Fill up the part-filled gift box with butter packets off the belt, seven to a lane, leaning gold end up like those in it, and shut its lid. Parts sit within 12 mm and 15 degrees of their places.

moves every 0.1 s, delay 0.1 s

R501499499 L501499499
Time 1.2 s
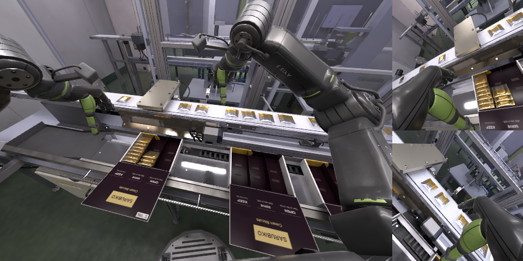C544 R523557361501600500492500600096t515488623i521606624m504606625r487607622l472604602e587546314 L427565334500600500509500400096t515512623i521394624m504394625r487393622l472396602e375552270 E495544

R501496499 L501496499
R501489499e500491500 L501489499e500491501
R500481499e500482500 L501481499e500482500
R500475499e499477500 L501475499e500477501
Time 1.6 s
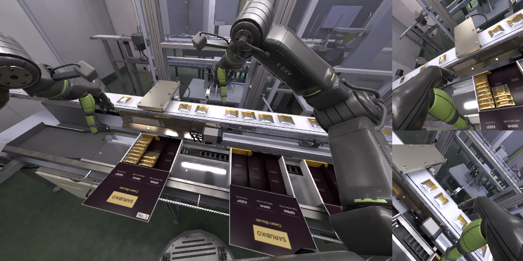C544 R523557361501600500492500600096t515488623i521606624m504606625r487607622l472604602e587547314 L427564334500600500509500400096t515512623i521394624m504394625r487393622l472396602e375553270 E495544

R501477499e499480500 L501477499e501480502
R501481499e499484500 L501481499e500483502
R501484499e500485500 L501484499e500486501
R501487499e501487500 L500487499e499486499
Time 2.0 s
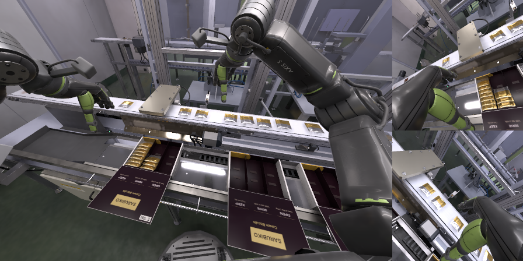C544 R523555361501600500492500600096t515488623i521606624m504606625r487607622l472604602e587544314 L427563334500600500509500400096t515512623i521394624m504394625r487393622l472396602e375551270 E495544

Re502492500 L501493499e499491498
hold
hold
hold
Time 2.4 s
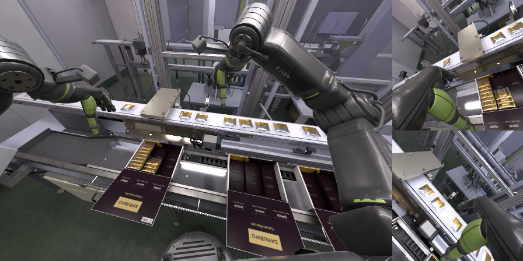C544 R523558361501600500491500600096t515488623i521606624m504606625r487607622l472604602e587547314 L427566334500600500509500400096t515512623i521394624m504394625r487393622l472396602e375553269 E495544

hold
B500500501
B500501508
B501503520
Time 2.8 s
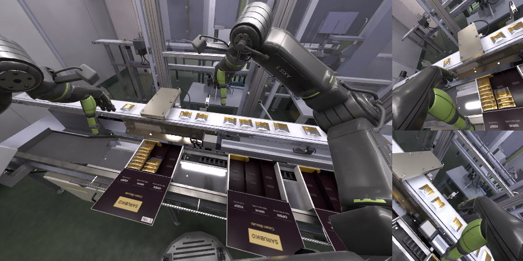C544 R523558361501600500492500600096t515488623i521606624m504606625r487607622l472604602e588546314 L427566334500600500509500400096t515512623i521394624m504394625r487393622l472396602e375553270 E495544

B502504534
B503506545
B503507555
B503508563
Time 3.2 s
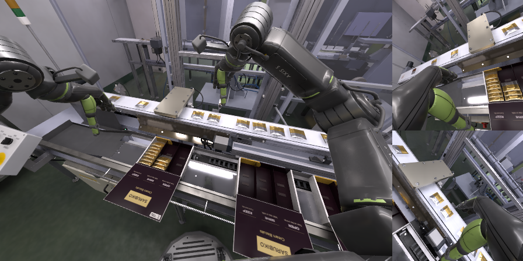C544 R523558361500600500491500600096t515488623i521606624m504606625r487607622l472604602e589546312 L427566334500600500509500400096t515512623i521394624m504394625r487393622l472396602e376553272 E495544

B503509570
B504510575
B504511577
L500499499 B503510576
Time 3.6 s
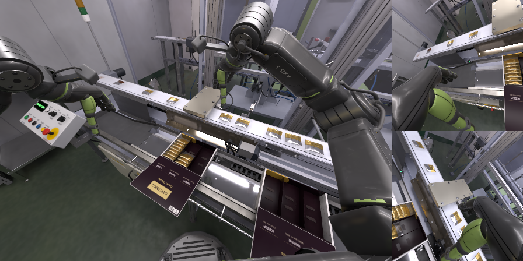C544 R523558361501600500491500600096t515488623i521606624m504606625r487607622l472604602e590546311 L427566334500600500509500400096t515512623i521394624m504394625r487393622l472396602e377553273 E495544

B503510573
B503509569
B503508562
B503507553
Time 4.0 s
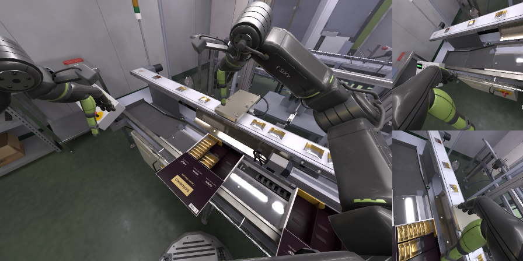C544 R523558361501600500492500600096t515488623i521606624m504606625r487607622l472604602e590546312 L427566333500600500509500400096t515512623i521394624m504394625r487393622l472396602e377553272 E495544

B503506542
B502504531
B501502519
hold
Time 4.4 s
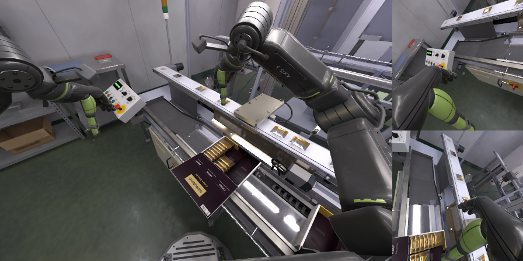C544 R523558361501600500492500600096t515488623i521606624m504606625r487607622l472604602e588546314 L427566334500600500509500400096t515512623i521394624m504394625r487393622l472396602e375553269 E495544

hold
hold
hold
hold
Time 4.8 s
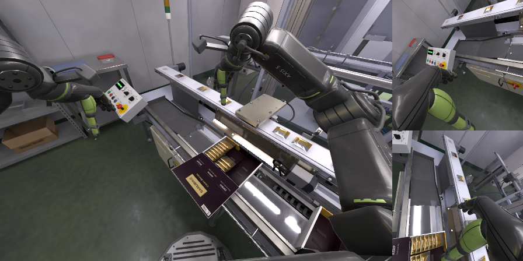C544 R523558361501600500492500600096t515488623i521606624m504606625r487607622l472604602e587546314 L427566334500600500509500400096t515512623i521394624m504394625r487393622l472396602e375553270 E495544

hold
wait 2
E496500
E478500
E447501
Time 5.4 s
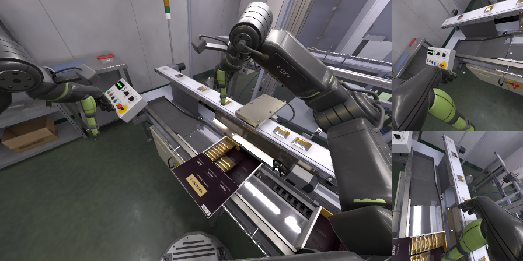C544 R522558361501600500491500600096t515488623i521606624m504606625r487607622l472604602e587546314 L427566333500600500510500400096t515512623i521394624m504394625r487393622l472396602e375553269 E495544

E413501
E385501
E371501
E371501
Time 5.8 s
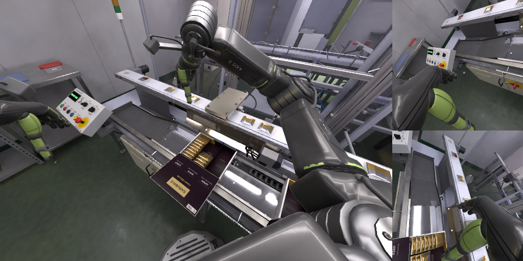C544 R482558362501600500461500592096t515488623i521606624m504606625r487607622l472604602e558546337 L400566306500600500539500408096t515512623i521394624m504394625r487393622l472396602e370553229 E477545

E388501
E418501
hold
hold
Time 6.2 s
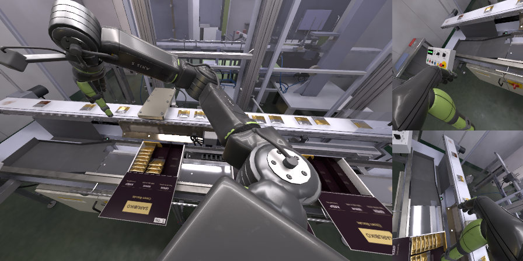C545 R427558340501600500424500565096t515488623i521606624m504606625r487607622l472604602e506546352 L377566254500600500576500435096t515512623i521394624m504394625r487393622l472396602e385553171 E450545

hold
hold
hold
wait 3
Ri498500500m500487500r500495501
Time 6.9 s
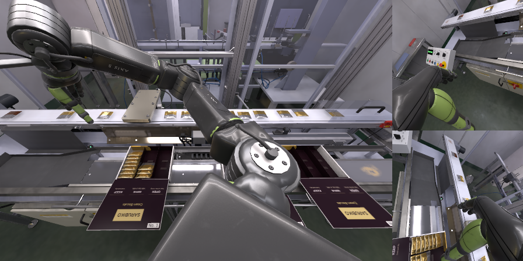C545 R415558332501600500417500556096t515488623i521606624m504606625r487607622l472604602e492546352 L376566240500600500583500444096t515512623i521394624m504394625r487393622l472396602e393553159 E444545

Ri496500500m500461491r500472499l501485506
Ri495500500m501444468r501440477l505454502
Rm502454454r502442452l507437477
Ri498500500m502478460r505467448l506454454
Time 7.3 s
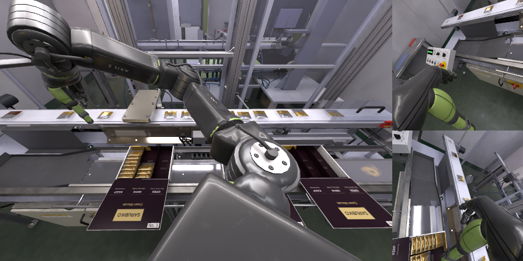C545 R415558332501600500417500556077t515488623i517605624m505555605r485558610l473570608e492546352 L376566240500600500583500444096t515512623i521394624m504394625r487393622l472396602e393553159 E444545

Rr502493468l504483460
Rr500500489l501499481
Rr500500497l500501494
Rr500500499l501500496
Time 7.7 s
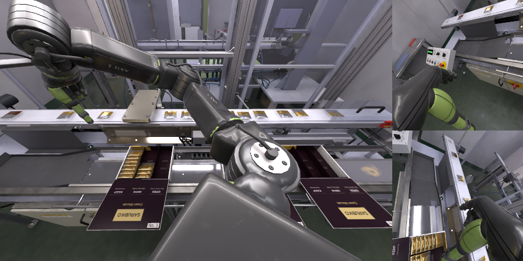C545 R415558332501600500417500556072t515488623i515605624m506544574r490540567l478539563e492546352 L376566240500600500583500444096t515512623i521394624m504394625r487393622l472396602e393553159 E444545

R501499499499500501500
R500500498498501501500
R499500496496501502500e502500501
R498500493493502503500e504499502
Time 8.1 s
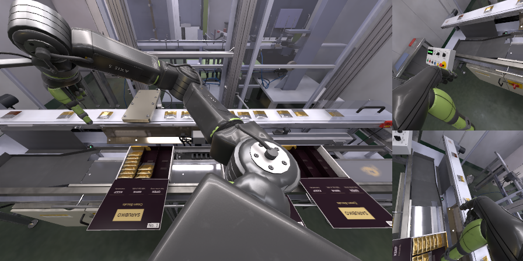C545 R415558331499600498418501557072t515488623i515606624m506544574r490540566l479539560e492547352 L376566240500600500583500444096t515512623i521394624m504394625r487393622l472396602e393553159 E444545

R498499491491503504500e504499502
R497500489489503505500e507497503
R496500487486504506500e507498503
R496498485483505506500e507499503
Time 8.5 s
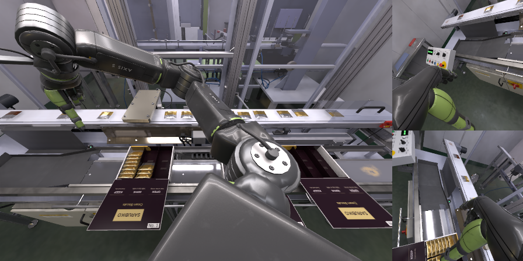C545 R413559326492598484420504560072t515488623i515606624m506544574r490540566l479539560e494545353 L376566240501600500583500444096t515512623i521394624m504394625r487393622l472396602e393553159 E444545

R497497483480506506500e509500504
R497496481477507506500e510498504
R497494479475508506500e511497504
R497491479472510505500e512496504
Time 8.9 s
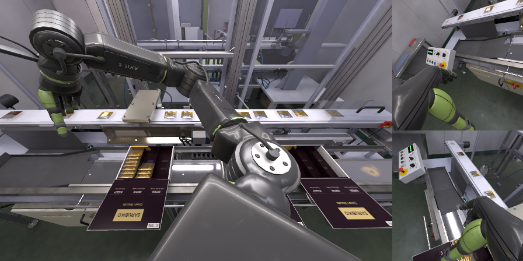C545 R410557317481588456426516565072t515488623i515606624m506544574r490540566l479539560e498545354 L376566240500600500583500444096t515512623i521394624m504394625r487393622l472396602e393553159 E444545

R498488479468511504500e512498504
R498485481465512503500e512500504
R498481483462514501500e513499504
R499477485459515499500e515497504
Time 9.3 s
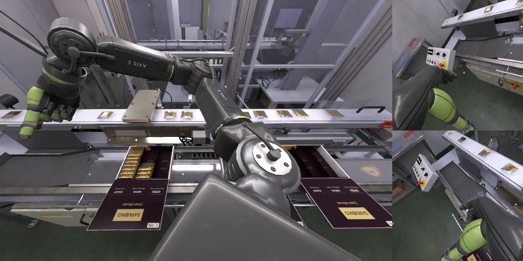C545 R408551307466556425435544562072t515488623i515606624m506544574r490540566l479539560e503544356 L376566240500600500583500444096t515512623i521394624m504394625r487393622l472396602e393553159 E444545

R500474489456516498500e517496504
R500472495454517496500e517498504
R499469502451518494500e518499504
R499468509447518492500e517499503
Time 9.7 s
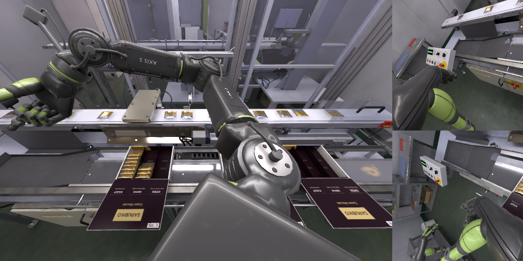C545 R406537303446502416451580534072t515488623i515606624m506544574r490540566l479539560e510542358 L376566240500600500583500444096t515512623i521394624m504394625r487393622l472396602e393553159 E444545

R499469517445518491500e519499503
R499470525443518490500e520500503
R500472533441517490500e519500502
R501477541439517490500e520502502
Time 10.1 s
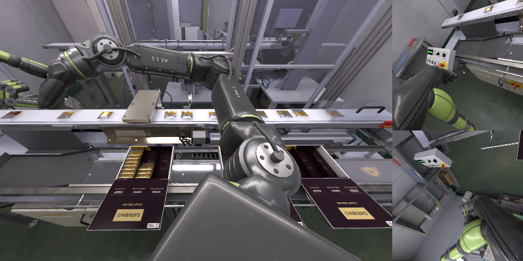C545 R404524311426458448463590479072t515488623i515606624m506544574r490540566l479539560e519541359 L376566240500600500583500444096t515512623i521394624m504394625r487393622l472396602e393553159 E444545

R503483549437516490500e520500501
R506490555435516492500e522502501
R509497559435516494500
R513504560434516496500
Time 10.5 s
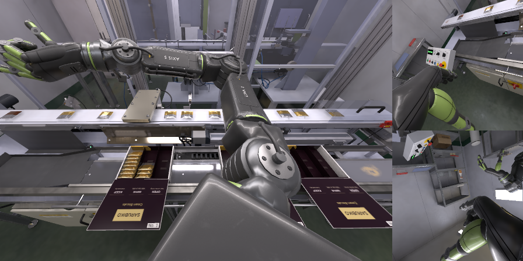C545 R404516335414452517460543420072t515488623i515606624m506544574r490540566l479539560e528541360 L376566240500600500583500444096t515512623i521394624m504394625r487393622l472396602e392553159 E444545

R517512562434516499500
R521519561435517502500e519505499
R526527561436519505500e521502498
R532531560437522508500e520501497
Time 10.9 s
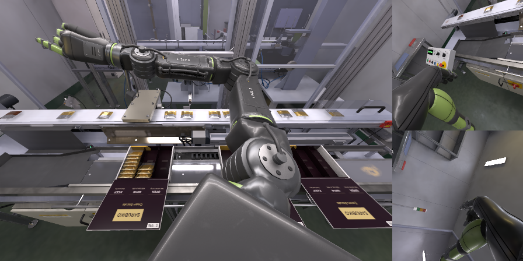C545 R413525367427506568438453437072t515488623i515606624m506544574r490540566l479539560e536543359 L376566240500600500583500444096t515512623i521394624m504394625r487393622l472396602e392553159 E444545

R538537558439525511500e520504497
R545541556443528513500e521503496
R553542554449532514500e522503495
R560541550456536514500e521505495
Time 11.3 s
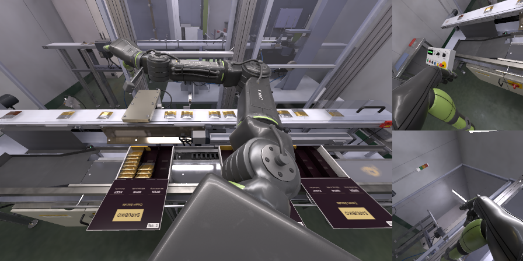C545 R429542389445552565440421512072t515488623i515606624m506544574r490540566l479539560e546544358 L376566240500600500583500444096t515512623i521394624m504394625r487393622l472396602e392553159 E444545

R565540543462537513500e519507495
R568537536468538512500e519505494
R569535529474537510500
R569532521478536508500
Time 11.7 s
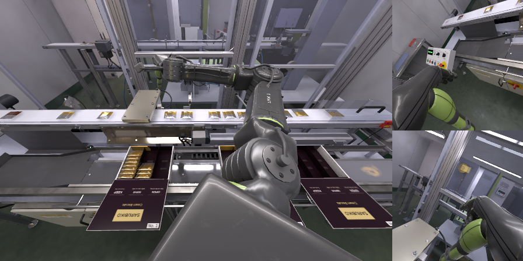C545 R461563409465579550489444582072t515488623i515606624m506544574r490540566l479539560e555547355 L376566240500600500583500444096t515512623i521394624m504394625r487393622l472396602e392553159 E444545

R567530512480535506500
R564528505482534505500
R560526499484532504500
R555522495487529502500
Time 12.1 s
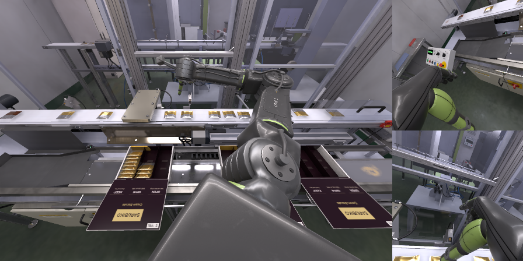C545 R490578413479590539538471588072t515488623i515606624m506544574r490540566l479539560e562550352 L376565240500600500583500444096t515512623i521394624m504394625r487393622l472396602e392553159 E444545

R550519491489527501500
R545516488490525500500
R540513487491522500500
R534510487493519499500
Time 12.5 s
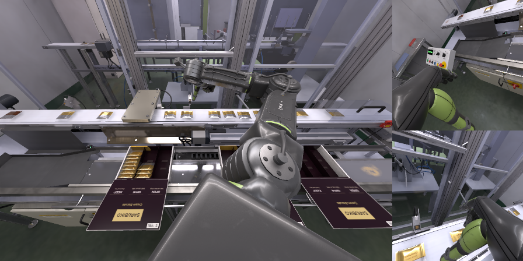C545 R511587408491595529570486570072t515488623i515606624m506544574r490540566l479539560e567552349 L376565240500600500583500444096t515512623i521394624m504394625r487393622l472396602e392553159 E444545

R529508487494517499500
R524506488495514499500
R519505490495511499500
R514503492496508499500
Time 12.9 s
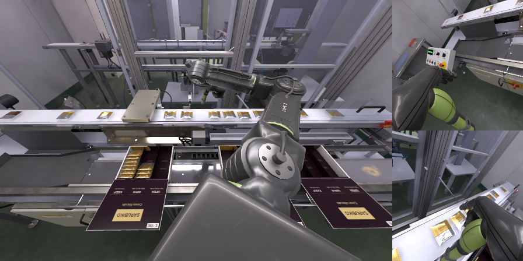C545 R523591403497597522585490552072t515488623i515606624m506544574r490540566l479539560e571553347 L376566240500600500583500444096t515512623i521394624m504394625r487393622l472396602e392553159 E444545

R509501494498505499500
R505500496499503499500
hold
hold
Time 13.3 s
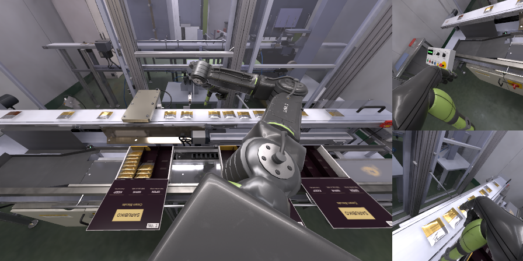C545 R527592401500598519588491546072t515488623i515606624m506544574r490540566l479539560e572553346 L376565240500600500583500444096t515512623i521394624m504394625r487393622l472396602e392553159 E444545

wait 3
R500498498
hold
R500498498
hold
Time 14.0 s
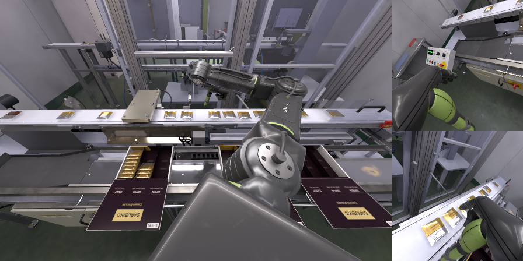C545 R527592400500598519588491546072t515488623i515606624m506544574r490540566l479539560e572553346 L376565240500600500583500444096t515512623i521394624m504394625r487393622l472396602e392553159 E444545

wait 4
R500499498e500496500 Le499500500
R500500498
hold
R500500499e499501501
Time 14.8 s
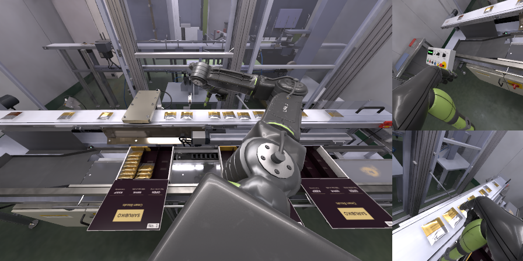C545 R527593400500598519588491546072t515488623i515606624m506544574r490540566l479539560e572553346 L376567240500600500583500444096t515512623i521394624m504394625r487393622l472396602e392554159 E444545

R500499499
hold
hold
R500500499
hold
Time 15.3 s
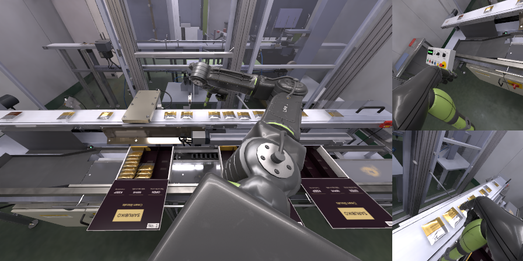C545 R527593400500598519588491546072t515488623i515606624m506544574r490540566l479539560e572553346 L376566240500600500583500444096t515512623i521394624m504394625r487393622l472396602e392554159 E444545

R501500498499500501500
hold
hold
hold
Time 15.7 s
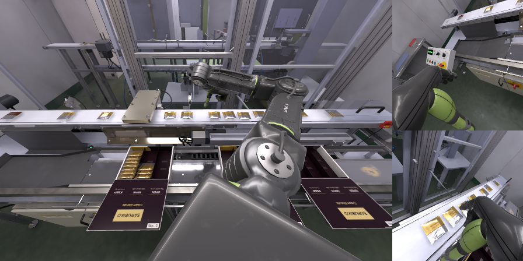C545 R527594400499598518588492546072t515488623i515606624m506544574r490540566l479539560e572553346 L376566240500600500583500444096t515512623i521394624m504394625r487393622l472396602e392554159 E444545

R501499499
hold
R501499499500501500500
R501499499
hold
R501499499
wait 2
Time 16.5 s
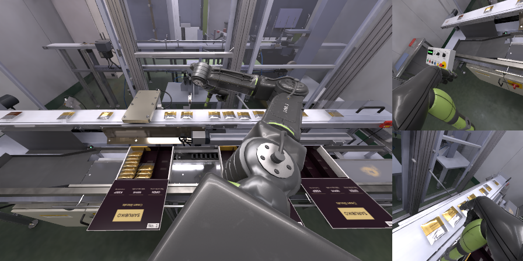C545 R527594400499598518589492546072t515488623i515606624m506544574r490540566l479539560e572553346 L376566240500600500583500444096t515512623i521394624m504394625r487393622l472396602e392554159 E444545

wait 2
Re501480499
Re501481498 Le500497498
R500503498t500501500i500499500e500472498
R500507497499503500500t500512501i500489501e496481501 Le500498498
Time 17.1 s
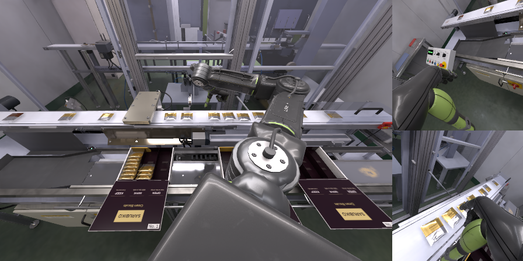C545 R528594400499598518589492545072t515488623i515606624m506544574r490540566l479539560e572552346 L376568240500600500583500444096t515512623i521394624m504394625r487393622l472396602e392555159 E444545

R500512495497508501500t500512501i500488501e492489504 Le499499499
R500522492493515501500t500515501i500485501 Le498509505
R501525491491522502500t500513500i500486500
R501529492491524502500t500513500i500487500
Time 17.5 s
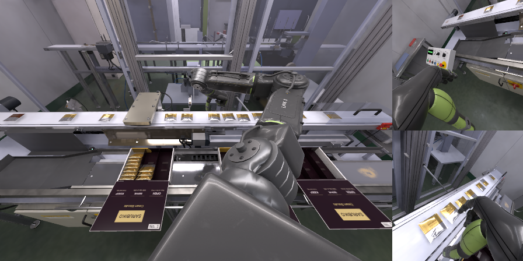C545 R528600399501599514593494535052t515501624i515592625m506544574r490540566l479539560e570550348 L376569240500600500583500444096t515512623i521394624m504394625r487393622l472396602e392556159 E444545

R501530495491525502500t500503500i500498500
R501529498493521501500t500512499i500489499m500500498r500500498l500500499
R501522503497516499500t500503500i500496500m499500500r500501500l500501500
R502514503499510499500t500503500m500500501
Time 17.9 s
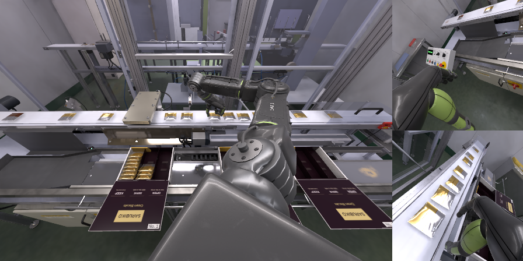C545 R528612397500600502600500502035t515512624i515581625m506544574r490540566l479539560e562557352 L376569240500600500583500444096t515512623i521394624m504394625r487393622l472396602e392556159 E444545

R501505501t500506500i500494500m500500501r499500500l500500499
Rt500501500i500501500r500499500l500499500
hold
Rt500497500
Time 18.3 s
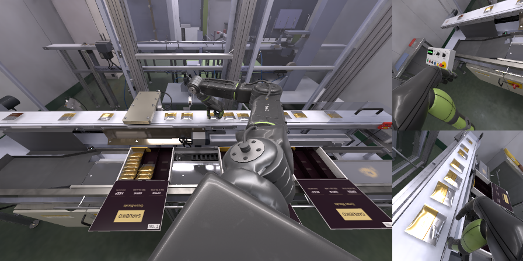C545 R528616398501600500600499492025t515519624i515574625m506544574r490540566l479539559e560559353 L376569240500600500583500444096t515512623i521394624m504394625r487393622l472396602e392556159 E444545

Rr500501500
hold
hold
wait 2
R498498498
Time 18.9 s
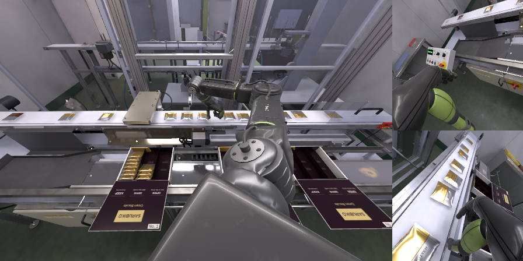C545 R528616398501600500600499493030t515516624i515578625m506544574r490540566l479539560e560559353 L376569240500600500583500444096t515512623i521394624m504394625r487393622l472396602e392556159 E444545

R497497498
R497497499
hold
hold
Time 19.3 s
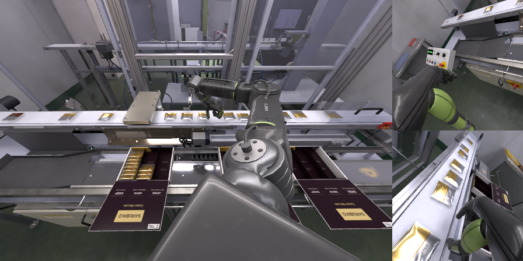C545 R527616398501600501600499493030t515516624i515578625m506544574r490541566l479539560e559559353 L376569240500600500583500444096t515512623i521394624m504394625r487393622l472396602e392556159 E444545

hold
R499498500500502500500e497495502
R495497502500504500500e492492505
R487496503501505501500e486491507
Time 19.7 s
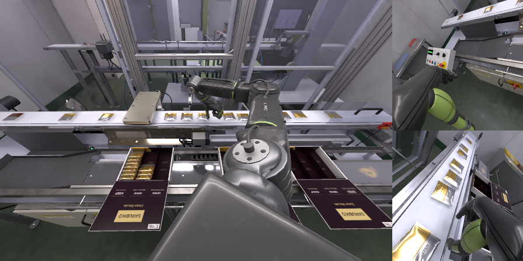C545 R527616398501600500600499492030t515516624i515578625m506544574r490541566l479539560e558559353 L376569240500600500583500444096t515512623i521394624m504394625r487393622l472396602e392556159 E444545

R474496504501506500500e473493511
R465497505500508500500e462494513
R468499504500507500500e465497510
R478500502500505500500
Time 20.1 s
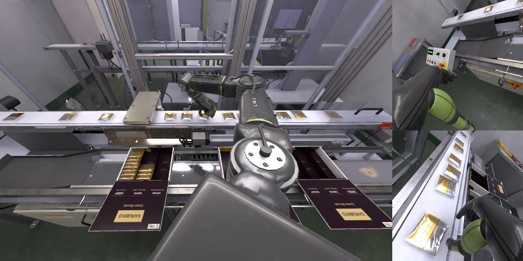C545 R517616400501600500598499482030t515516624i515578625m506544574r490541566l479539560e547555357 L376569240500600500583500444096t515512623i521394624m504394625r487393622l472396602e392556159 E444545

R490500500
hold
hold
hold
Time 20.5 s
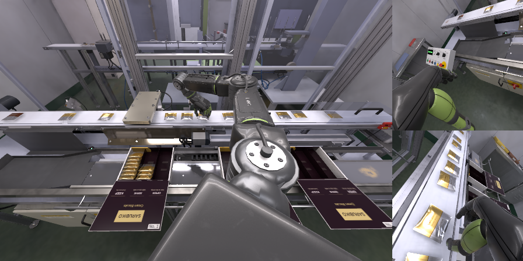C545 R511616401501600500597499477030t515516624i515578625m506544574r490541566l479539560e541555359 L376569240500600500583500444096t515512623i521394624m504394625r487393622l472396602e392556159 E444545

hold
hold
R501499499
R503499499
